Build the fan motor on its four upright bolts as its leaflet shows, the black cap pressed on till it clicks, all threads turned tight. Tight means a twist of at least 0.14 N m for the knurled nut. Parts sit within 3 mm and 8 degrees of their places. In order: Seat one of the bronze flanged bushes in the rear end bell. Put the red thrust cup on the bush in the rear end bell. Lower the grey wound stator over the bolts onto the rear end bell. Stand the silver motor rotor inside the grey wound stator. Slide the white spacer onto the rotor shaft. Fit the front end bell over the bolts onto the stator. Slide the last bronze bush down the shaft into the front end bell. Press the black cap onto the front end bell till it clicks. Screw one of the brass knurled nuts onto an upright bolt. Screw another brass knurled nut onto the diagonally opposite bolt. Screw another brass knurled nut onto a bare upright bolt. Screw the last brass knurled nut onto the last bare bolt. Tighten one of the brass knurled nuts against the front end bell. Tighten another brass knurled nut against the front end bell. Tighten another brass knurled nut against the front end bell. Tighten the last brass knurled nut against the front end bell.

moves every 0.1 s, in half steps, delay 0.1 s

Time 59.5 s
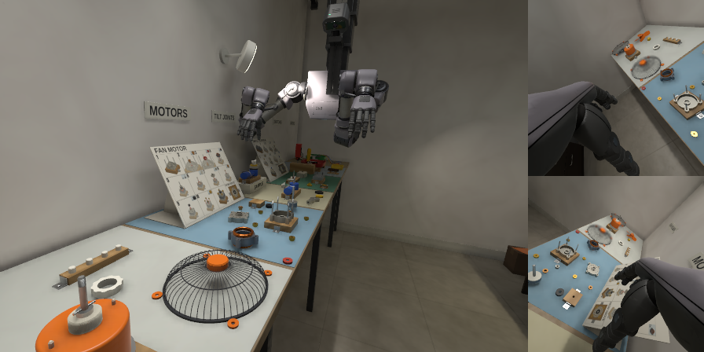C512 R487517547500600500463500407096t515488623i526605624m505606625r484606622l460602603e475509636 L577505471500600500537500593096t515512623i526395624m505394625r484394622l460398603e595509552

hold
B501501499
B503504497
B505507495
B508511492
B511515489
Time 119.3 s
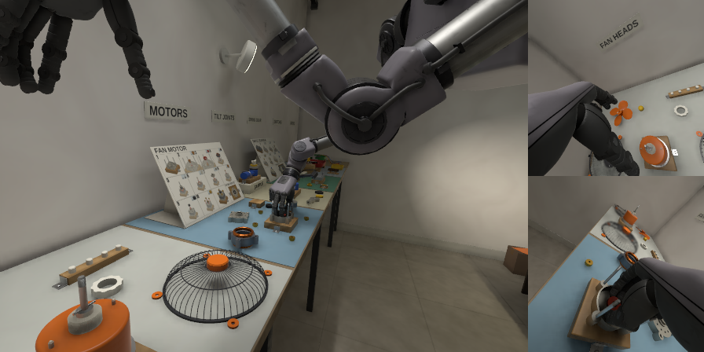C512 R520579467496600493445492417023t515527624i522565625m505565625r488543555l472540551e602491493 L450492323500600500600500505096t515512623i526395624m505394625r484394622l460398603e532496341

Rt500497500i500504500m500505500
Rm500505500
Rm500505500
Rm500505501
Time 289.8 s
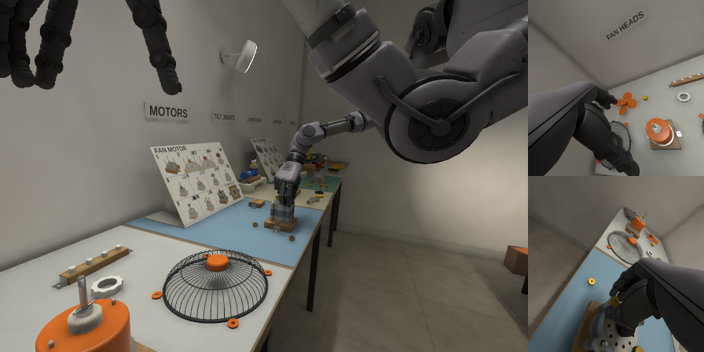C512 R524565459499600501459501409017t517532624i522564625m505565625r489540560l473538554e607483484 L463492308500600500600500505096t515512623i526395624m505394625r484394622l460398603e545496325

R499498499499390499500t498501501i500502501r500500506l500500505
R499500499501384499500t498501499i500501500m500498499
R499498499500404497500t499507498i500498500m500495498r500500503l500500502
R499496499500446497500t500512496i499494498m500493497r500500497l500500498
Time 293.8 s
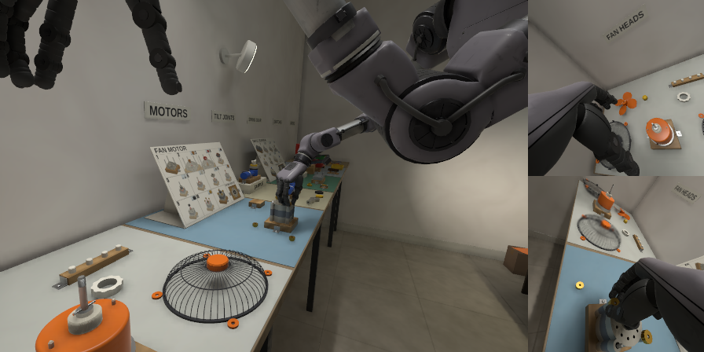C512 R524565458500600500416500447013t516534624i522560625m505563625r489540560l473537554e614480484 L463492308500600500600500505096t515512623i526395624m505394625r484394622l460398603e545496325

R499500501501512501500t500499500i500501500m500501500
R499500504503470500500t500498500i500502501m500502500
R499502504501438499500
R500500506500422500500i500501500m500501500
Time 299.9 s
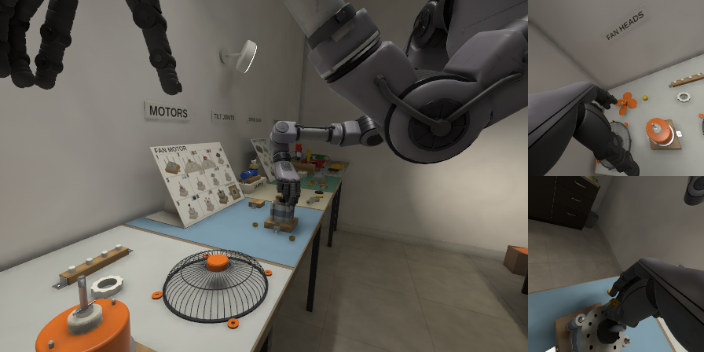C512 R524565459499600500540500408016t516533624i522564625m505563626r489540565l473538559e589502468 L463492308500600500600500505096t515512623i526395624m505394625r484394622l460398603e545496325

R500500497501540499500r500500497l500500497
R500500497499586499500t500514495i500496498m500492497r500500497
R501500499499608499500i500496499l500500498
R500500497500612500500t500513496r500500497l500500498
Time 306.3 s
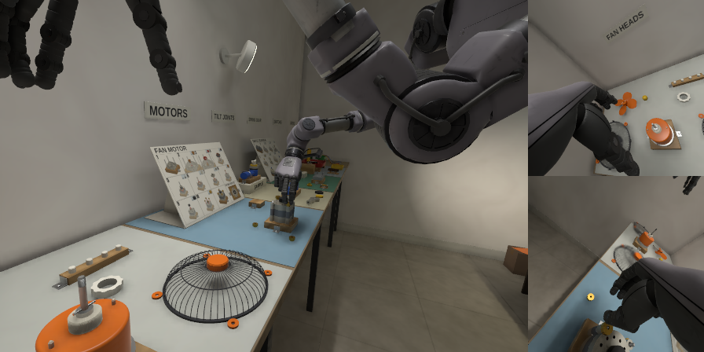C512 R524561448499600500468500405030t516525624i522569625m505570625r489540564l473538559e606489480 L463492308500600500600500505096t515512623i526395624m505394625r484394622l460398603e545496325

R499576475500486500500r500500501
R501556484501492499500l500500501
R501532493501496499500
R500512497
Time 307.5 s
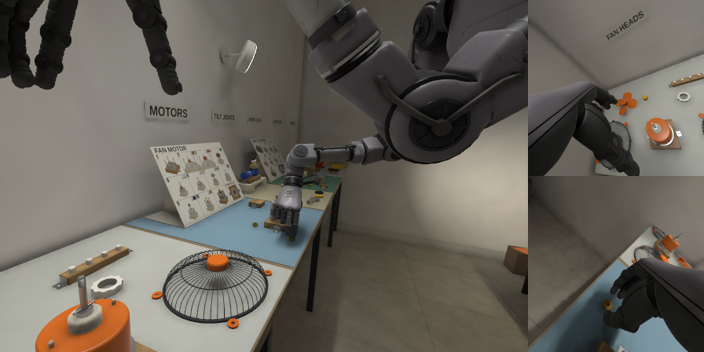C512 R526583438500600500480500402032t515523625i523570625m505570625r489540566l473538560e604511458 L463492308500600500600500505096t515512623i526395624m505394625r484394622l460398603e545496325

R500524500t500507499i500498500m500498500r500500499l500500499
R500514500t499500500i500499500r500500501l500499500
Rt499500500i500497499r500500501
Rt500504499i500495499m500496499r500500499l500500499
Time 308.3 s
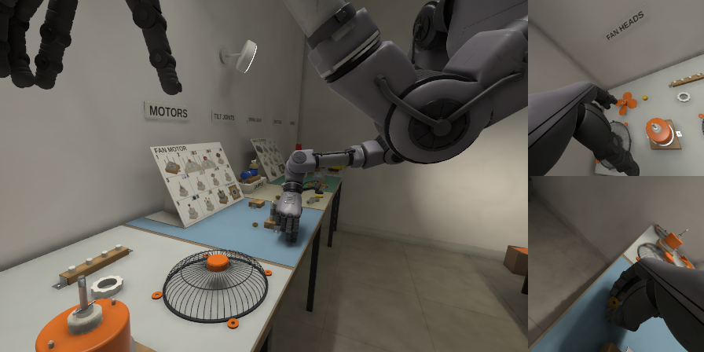C512 R526587438500600500480500402020t515530624i522565625m505564625r489540565l473538560e603513454 L463492308500600500600500505096t515512623i526395624m505394625r484394622l460398603e545496325

Rt500503500i500496500m500495500
Rt500504500i499495500m500495500
Rt500499500i500495500m500497500
Rt501503499i500499499m500498499l500500499
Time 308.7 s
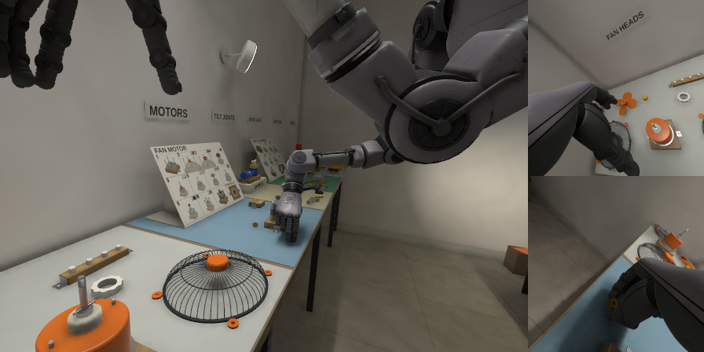C512 R526587438500600500480500402014t515531625i522560626m505559626r489540566l473538560e603513454 L463492308500600500600500505096t515512623i526395624m505394625r484394622l460398603e545496325

Rt501509497i500497498m500497497r500500498l500500498
Rt501514496i500497498m500496497r500500497l500500497
Ri500496499
Rt501511497i500494498m500495498r500500497l500500498
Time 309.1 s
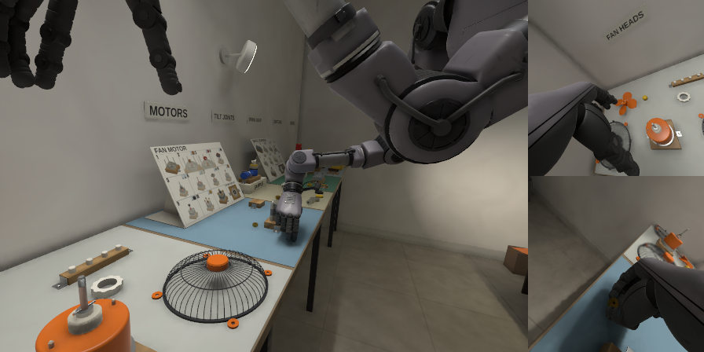C512 R526587438500600500480500402013t515532624i522560625m505559625r489540565l473538558e603513454 L463492308500600500600500505096t515512623i526395624m505394625r484394622l460398603e545496325

Rr500500497l500500498
Rm500494498l500500498
Rt501511497r500500497l500500498
R500496500l500500498
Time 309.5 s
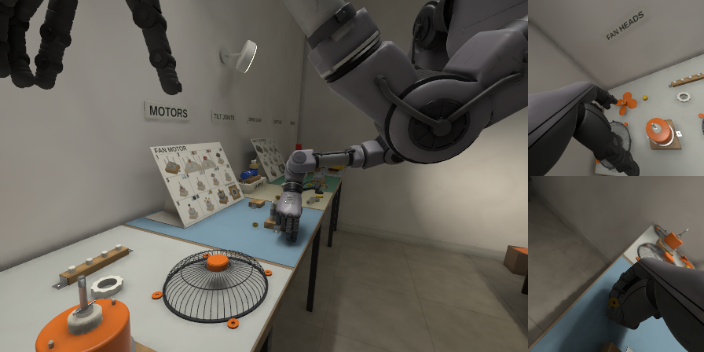C512 R526587438500600500480500402012t515533624i522560625m505559625r489540561l473538555e603513454 L463492308500600500600500505096t515512623i526395624m505394625r484394622l460398603e545496325

R500482500500498500500t501512497i499493498r500501497l500501498
R497464503500496500500t501512496l500501498
R490444515500490500500r500501498l500501498
R482428527500484500500
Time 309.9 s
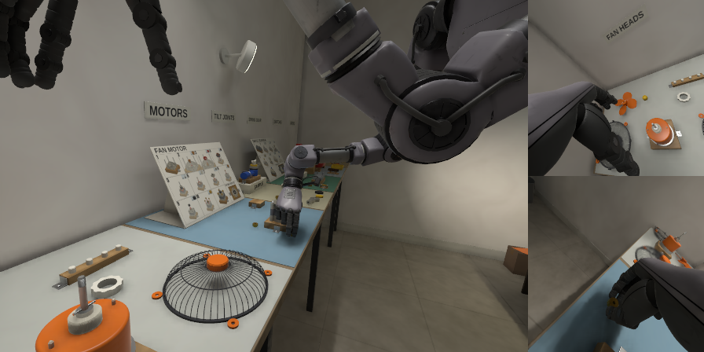C512 R525582439499600500482500402012t515533624i522560625m505559625r488541558l473539553e604512457 L463492308500600500600500505096t515512623i526395624m505394625r484394622l460398603e545496325

R475418537500478500500
R473414540499474499500r500501499l500501499
R467422546499468499500
R465440549500466500500
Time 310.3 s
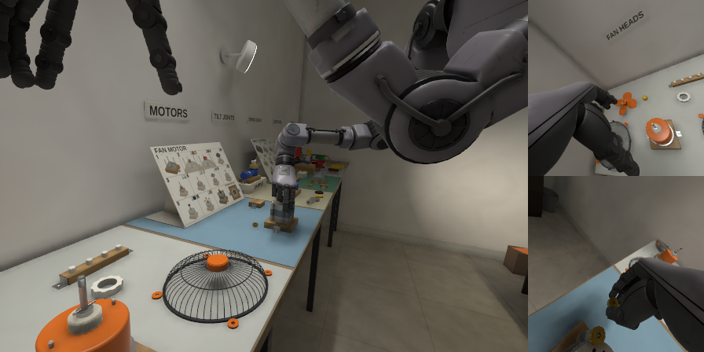C512 R520564446499600500500500400012t515533624i522560625m505559625r488542556l472539551e597503468 L463492308500600500600500505096t515512623i526395624m505394625r484394622l460398603e545496325

R462462552500466500500
R465482552501466499500
R466498547501468499500
R469508544501470499500
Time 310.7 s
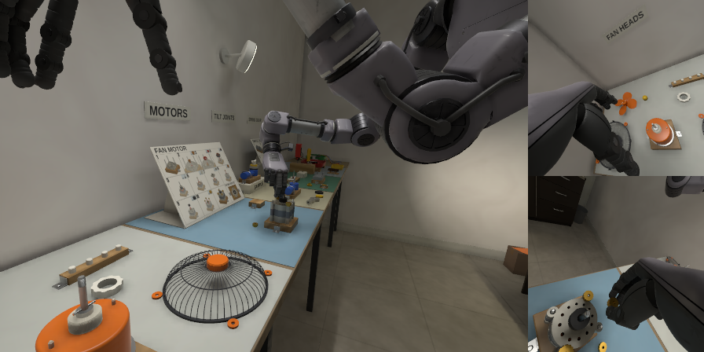C512 R512557458499600500525500403012t515533624i522560625m505559625r488542556l472540551e583501468 L463492308500600500600500505096t515512623i526395624m505394625r484394622l460398603e545496325

R475512534501476499500
R484512521500484500500
R494508510501492501500
hold
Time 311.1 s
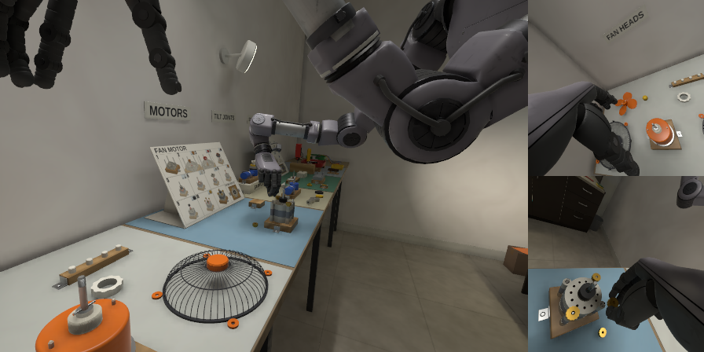C512 R507559464499600499540500408012t515533624i522560625m505559625r488542556l472540551e570502462 L463492308500600500600500505096t515512623i526395624m505394625r484394622l460398603e545496325

hold
R500502497501500499500
hold
hold
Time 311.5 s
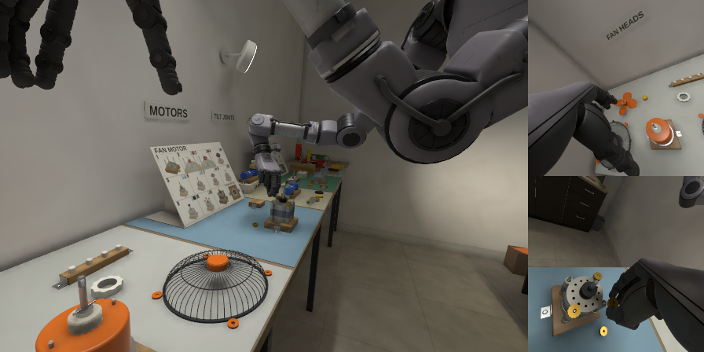C512 R507559464500600500541501409012t515533624i522560625m505559625r488542556l472540551e570502461 L463492308500600500600500505096t515512623i526395624m505394625r484394622l460398603e545496325

R507506498
R513510498
R513512498499500499500
R506510500
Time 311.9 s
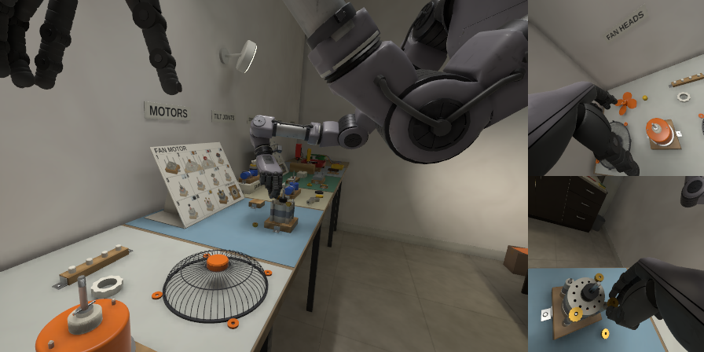C512 R509560464500600501540501409012t515533624i522560625m505559625r488542556l472540551e571503461 L463492308500600500600500505096t515512623i526395624m505394625r484394622l460398603e545496325

R501512499
R500510500
R500510500
R499510501
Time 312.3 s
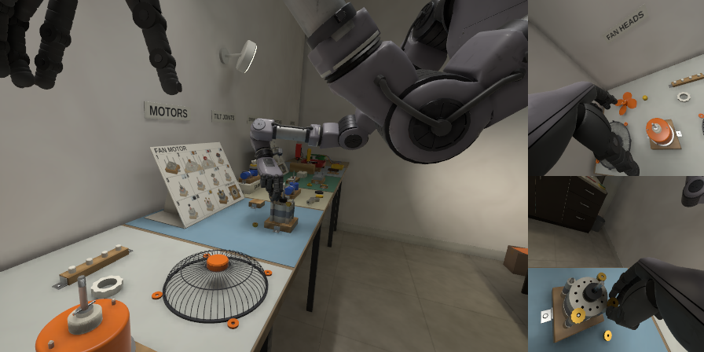C512 R510563464500600500540500409012t515533624i522560625m505559625r488542556l472540551e571504460 L463492308500600500600500505096t515512623i526395624m505394625r484394622l460398603e545496325

R500508500
hold
hold
hold
R500500500500546500500r500501500
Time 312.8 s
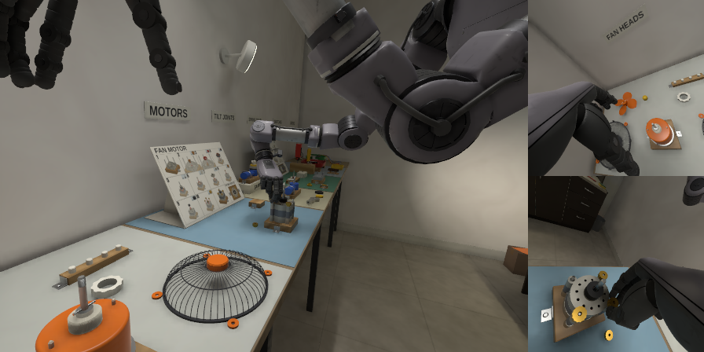C512 R510564464500600500540500409012t515533624i522560625m505559625r488542556l472540551e571504459 L463492308500600500600500505096t515512623i526395624m505394625r484394622l460398603e545496325

R500500500501594501500
R501500501500610500500i499492497
R500500500499612501500
R500500500499610501500
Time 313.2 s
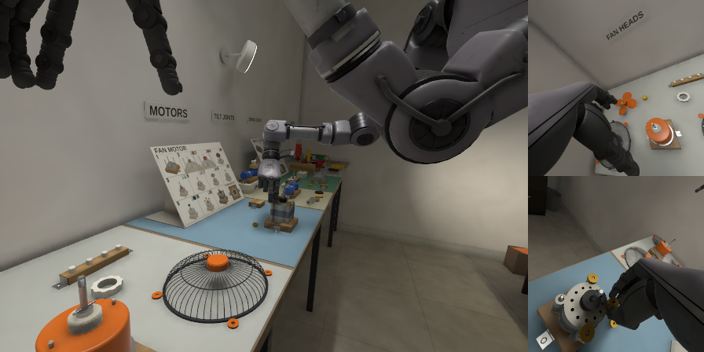C512 R510564464501600501487501401012t515533623i522560625m505559625r488543556l472540551e585500470 L463492308500600500600500505096t515512623i526395624m505394625r484394622l460398603e545496325

R501500499499606501500
R500500500500604503500
R501500499500596503500
R500500497500594503500
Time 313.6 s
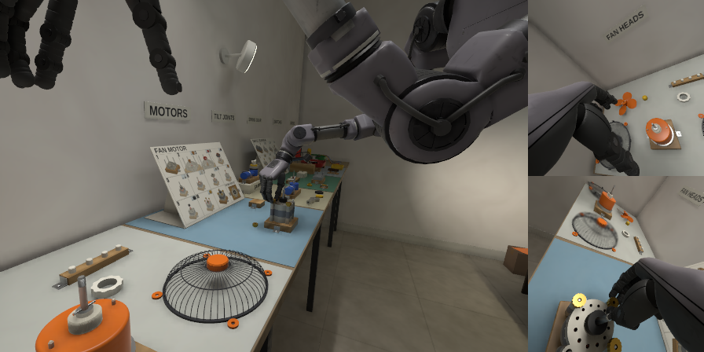C512 R510564464501600500420501440012t515533623i522560625m505559625r488543556l472540551e605492478 L463492308500600500600500505096t515512623i526395624m505394625r484394622l460398603e545496325

R500500497500596503500
R499500499500600503500
R496500499501606501500
R496500499503612500500
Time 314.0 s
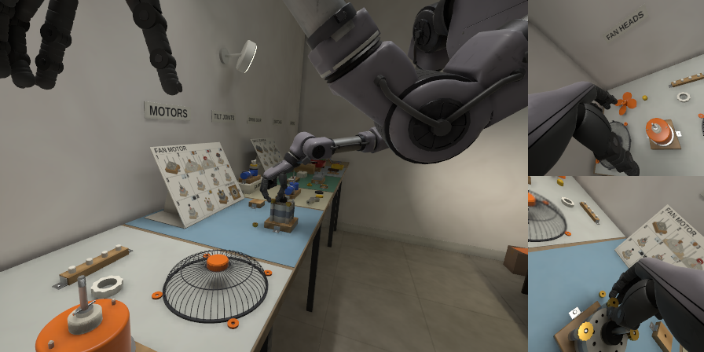C512 R510564463501600499400501506012t514533623i522560625m505559625r488543556l472540551e614503466 L463492308500600500600500505096t515512623i526395624m505394625r484394622l460398603e545496325

R496500499503614500500
R497498500503612500500t502509498i500496499m500496499
R497500500503614500500t500502500i500499500m500499500
R497500500501600499500t501500500i500501500m500501500
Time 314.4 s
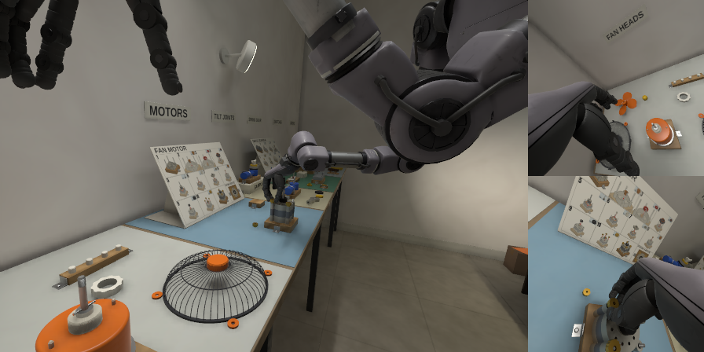C512 R509564463500600499437501577012t514532624i522559625m505559625r488543556l472540551e607519441 L463492308500600500600500505096t515512623i526395624m505394625r484394622l460398603e545496325

R499500499501558499500t500500499
R499500499501506499500t501500499i500502500m500501499
R501502499501448499500t500500499i500502500
R501500499501406499500t500499500i500502500
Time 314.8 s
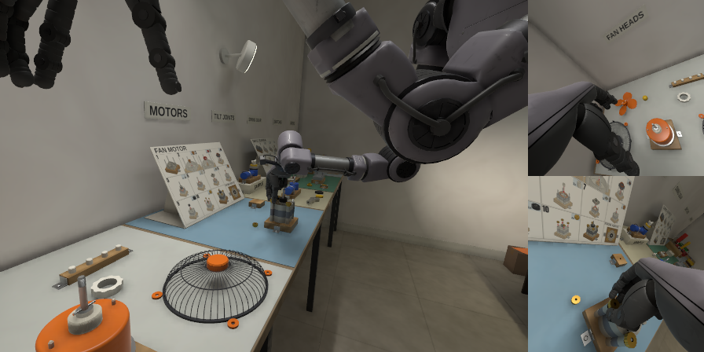C512 R509564463499600499475500597016t514530623i522561625m505561625r488543556l472540551e597523431 L463492308500600500600500505096t515512623i526395624m505394625r484394622l460398603e545496325

R503500500500392500500
R501500501499388501500
R503498500499388501500
R503498500499390501500t500501500
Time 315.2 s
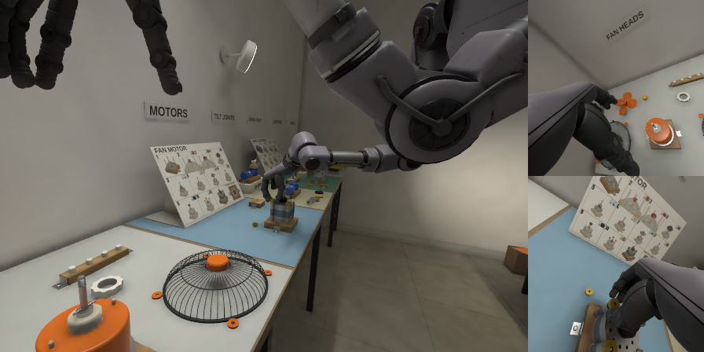C512 R509565463501600500416501554018t514529623i522562625m505561625r488543556l472540551e612515450 L463492308500600500600500505096t515512623i526395624m505394625r484394622l460398603e545496325

R500498500499396501500m500502500r500499502l500499502
R500498500499398501500
R501498501499402501500r500499502
R500500506500406500500
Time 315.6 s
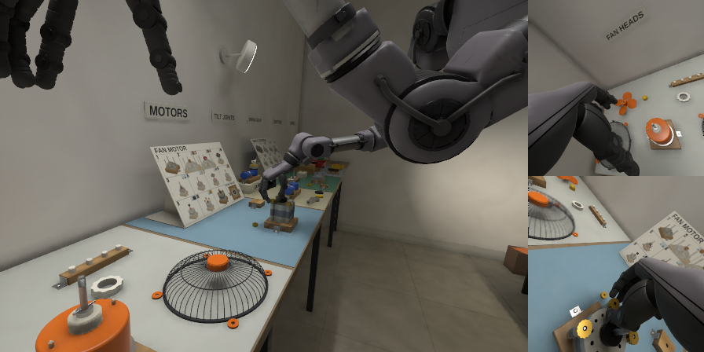C512 R509565463500600500402500478017t514530623i522562625m505562625r488542557l473539552e612498472 L463492308500600500600500505096t515512623i526395624m505394625r484394622l460398603e545496325

R500500508500406500500
R502500507499398499500
R500498506497392500500
R499498499497388500500
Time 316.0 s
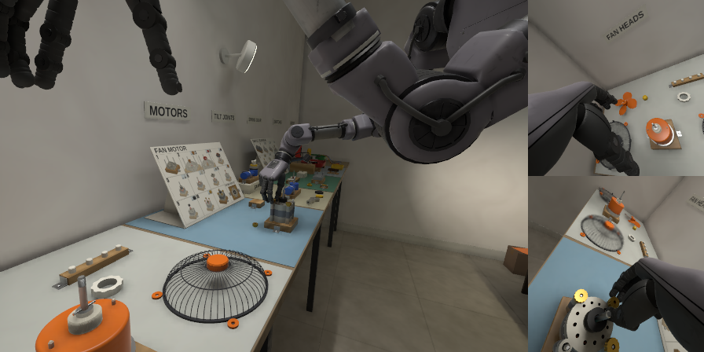C512 R510565464500600502440502420018t515531623i522563625m505563625r488542558l473539553e599494477 L463492308500600500600500505096t515512623i526395624m505394625r484394622l460398603e545496325

R500498500497384500500t501501501i500501501m500498501r500498508l500499507
R499498501499384499500t501503501m500496501
R499498499500408497500i500501500
R500498497500450497500t501501500i500498499m500499499
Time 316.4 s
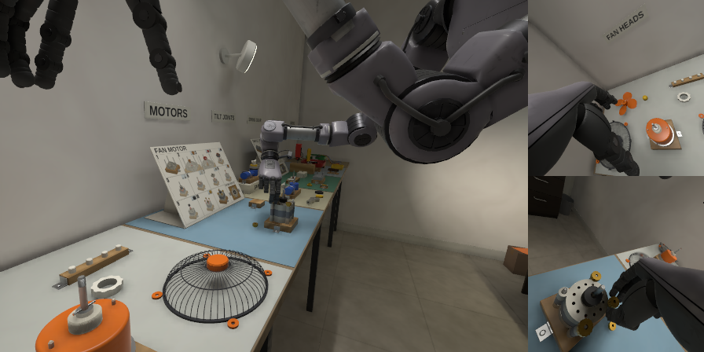C512 R510565464498600500519500402017t514531624i522565626m505562626r489540564l473538558e577502465 L463492308500600500600500505096t515512623i526395624m505394625r484394622l460398603e545496325

R503498500501506496500t501505498i500495499m500498498r500500499l500500499
R501500501503562497500t501511496i499493498m500496497r500500497l500500497
R503502500501596499500t501509497i500495499m500496498
R504500498499612501500t501509497i500495498r500500497l500500498
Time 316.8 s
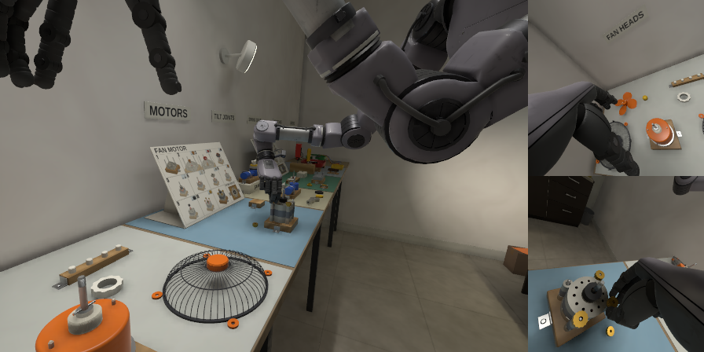C512 R509564464500600501520501402013t515533624i522562625m505560624r489540565l473538558e576503464 L463492308500600500600500505096t515512623i526395624m505394625r484394622l460398603e545496325

R501500499499612501500t502510497i500494498m500496498r500500497l500500498
R501500499499608501500t503511496l500500498
R500500497499608501500i499493498m500495498r500500497l500500498
R500500497499602501500t503512497l500500498
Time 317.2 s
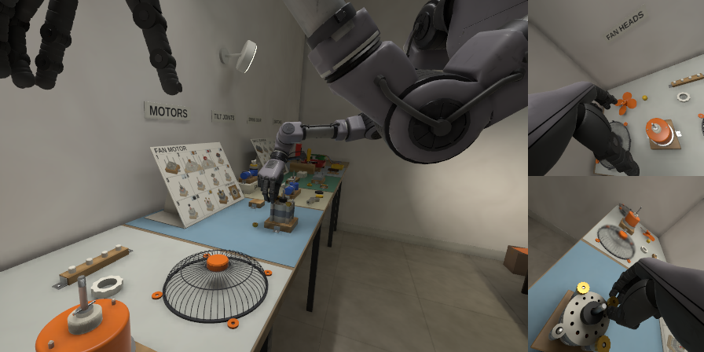C512 R510565464501600501443502418012t514534623i522562625m505559624r489540561l473538555e598494477 L463492308500600500600500505096t515512623i526395624m505394625r484394622l460398603e545496325

R500500494499596501500t502511497r500501497l500501498
R498498496500596503500l500501498
R498500496500596503500
R497500497500600503500t504513496m500496499r500501498l500501498
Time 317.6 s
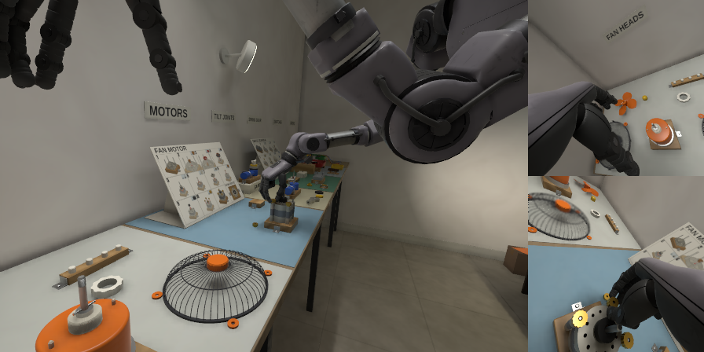C512 R510564464502600500402502478012t514533624i522561625m505559624r488541558l473539553e612497472 L463492308500600500600500505096t515512623i526395624m505394625r484394622l460398603e545496325

R497498497501610501500
R497498497501612501500
R494500497501612501500t503512496r500501499l500501499
R493498499503612500500t501506498i500497499m500498499r500501500
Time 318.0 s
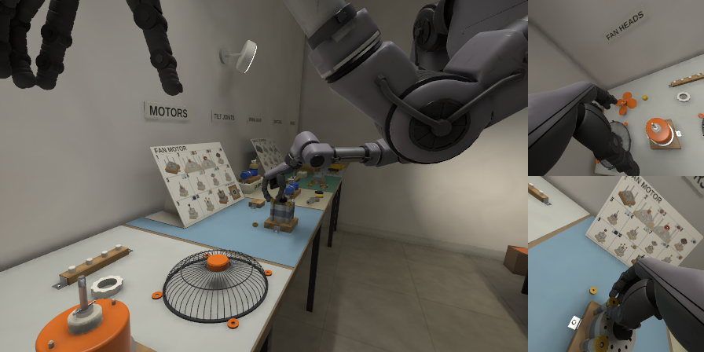C512 R510565463501600499415501553012t514533624i522561625m505559624r488542556l472540551e612514451 L463492308500600500600500505096t515512623i526395624m505394625r484394622l460398603e545496325

R493498499503612500500t500501500i500501500m500501500r500500501l500500501
R496498499503586500500t501500500r500499501l500499501
R496498499501538499500t501500500i500502500m500501500
Rt501500500i500502500m500501500
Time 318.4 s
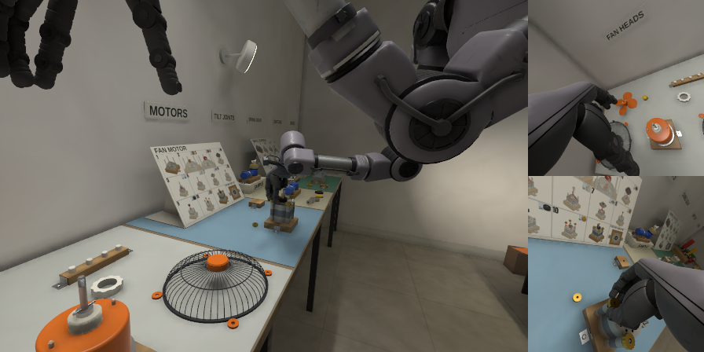C512 R509564463499600499475500597015t514531624i522561625m505560625r488542557l472540551e598523431 L463492308500600500600500505096t515512623i526395624m505394625r484394622l460398603e545496325

hold
Rt500500499i500500501
R500500500500472500500i500499500m500500499
R500500500500428500500
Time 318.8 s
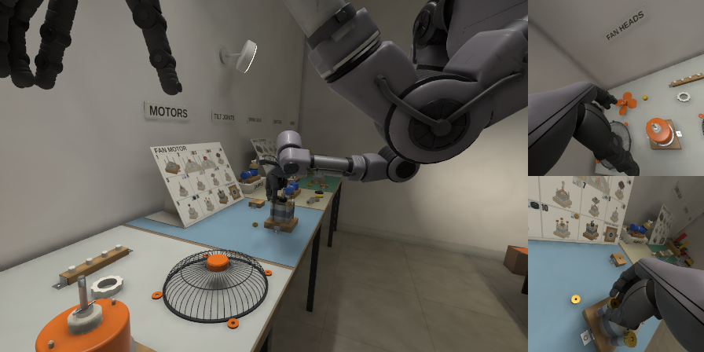C512 R509564463500600500478500598017t514531624i522563625m505562625r488542557l472539552e596523431 L463492308500600500600500505096t515512623i526395624m505394625r484394622l460398603e545496325

R504500501500398500500
R504500501500388503500
R503498500499388501500t500501500
R501498499499386501500
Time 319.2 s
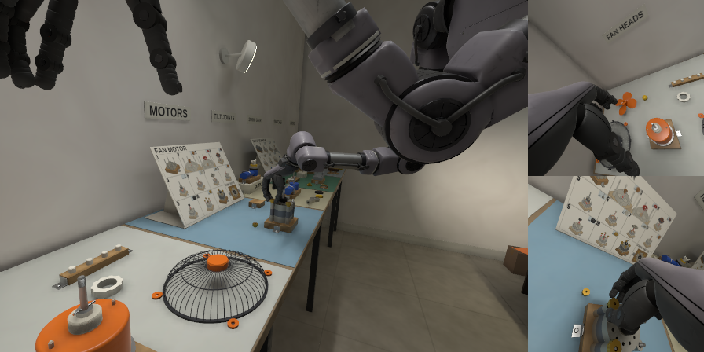C512 R509565463501600500423500564017t514530623i522562625m505562624r488542557l472539552e610517445 L463492308500600500600500505096t515512623i526395624m505394625r484394622l460398603e545496325

R500498500499392501500
R501498501499398501500
R501498501497402500500
R500498503497406500500
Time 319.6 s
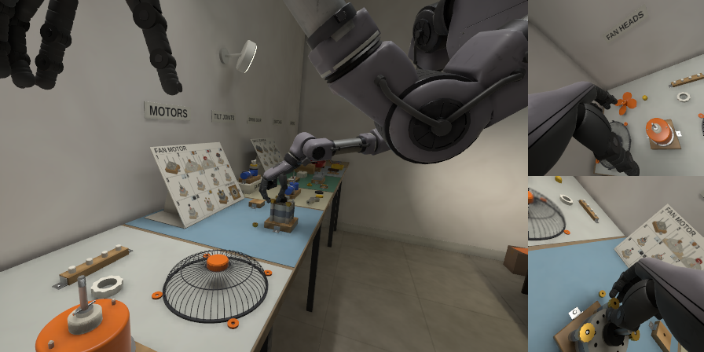C512 R510565463500600501401501489016t514530623i522562624m505562624r488542557l472539552e613500469 L463492308500600500600500505096t515512623i526395624m505394625r484394622l460398603e545496325

R499500504499406499500
R502500507500400500500t498499500
R500498508497394500500t497499500
R497496503497390500500t497498500
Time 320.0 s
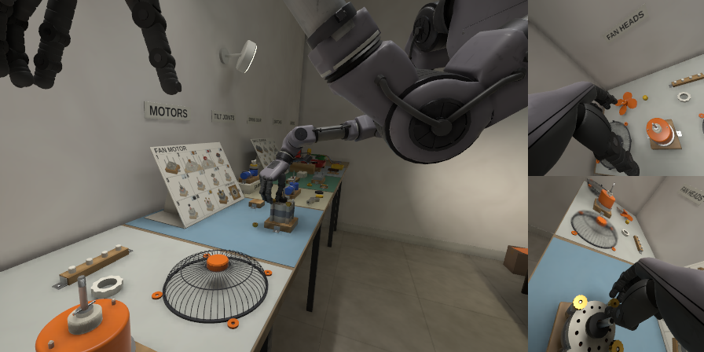C512 R510565463501600501425502434015t517531624i522562625m505562624r488542557l472539552e602493477 L463492308500600500600500505096t515512623i526395624m505394625r484394622l460398603e545496325

R499498499497390500500t500499501i500502500m500502501r500499507l500498506
R500498500499386499500t501503501r500499509l501498508
R500498500500388497500r500499508
R499498499500422497500t501502499i500500501m500499500
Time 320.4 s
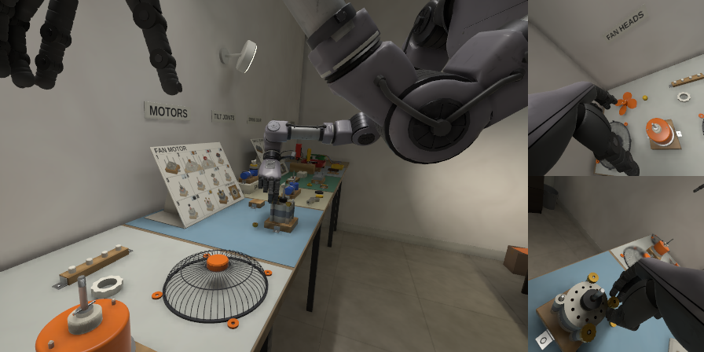C512 R510565464499600500506501400019t515530624i522565625m505563625r489540562l473537556e581501467 L463492308500600500600500505096t515512623i526395624m505394625r484394622l460398603e545496325

R500498497500472497500t501505498i500496500m500496499r500500499l500501500
R503500500500532497500t501511496i499493498m500494498r500500497l500500497
R503500500500582497500t501514496i499493498m500493498
R503500500500606497500r500500497l500500498
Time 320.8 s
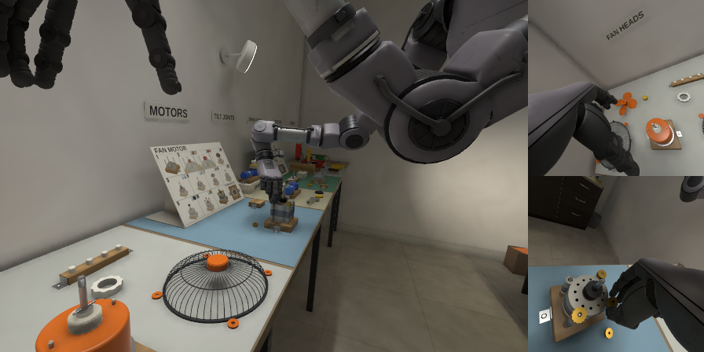C512 R509564464499600500530500405014t515533624i522563625m505560624r489540564l473538558e574503462 L463492308500600500600500505096t515512623i526395624m505394625r484394622l460398603e545496325

R503500497500612500500r500500497l500500498
R503500497499612501500t503512496i499493498l500500498
R503500497499610501500r500500497l500500498
R501500496499604501500l500501498
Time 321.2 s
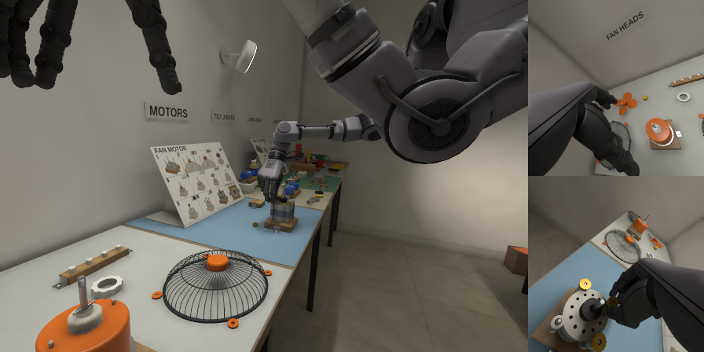C512 R509565464501600501461502408012t514534623i522563625m505559624r489540561l473538556e595495475 L463492308500600500600500505096t515512623i526395624m505394625r484394622l460398603e545496325

R500500494499598501500
R498500493497594503500t503512496r500501498l500501498
R497500495499596504500
R497500495500598503500
